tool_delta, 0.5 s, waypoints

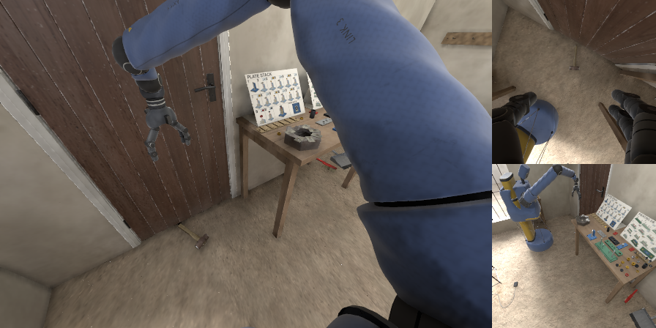R -321 382 595, -1 100 0, 54 0 84, 132, tips 0 -78 176, 15 77 178, -15 76 178. Base. Head -14 38. Camera 1248, 0 62 78, 100 0 0

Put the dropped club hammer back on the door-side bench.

R499500546500500500501t500500500i500500501m500500500 B500500500
